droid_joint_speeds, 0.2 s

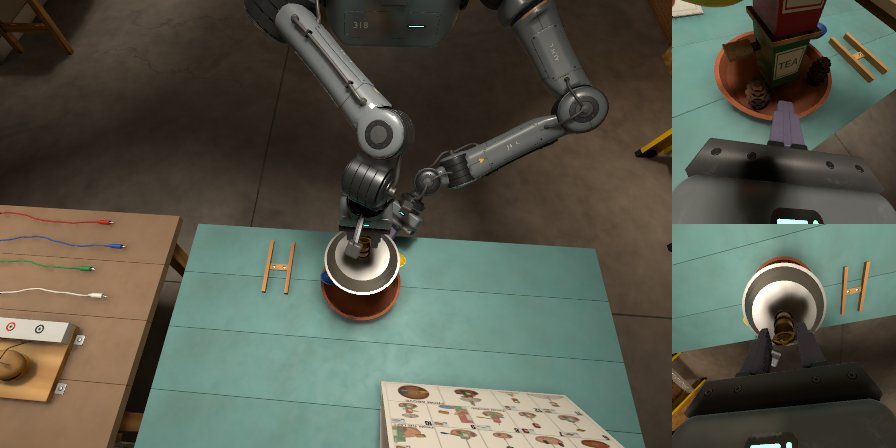R joints 115 -4 -132 59 -65 44 -25, 609 -39 273, 0 0 -100, -2 -100 0, 37. L joints 61 37 -108 104 8 -35 -106, 517 10 48, 65 -52 -56, -62 -78 0, 0. Torso joints 437. Base. Camera 967 -48 995, -47 -6 -88, -8 100 -3

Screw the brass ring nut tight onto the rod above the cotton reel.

[0.01, 0.00, -0.01, 0.03, 0.02, 0.00, -2.07, 1.00, 0.00, 0.00, 0.00, 0.00, 0.00, 0.00, 0.00, 1.00, 0.000, 0.000, 0.000, 0.00]
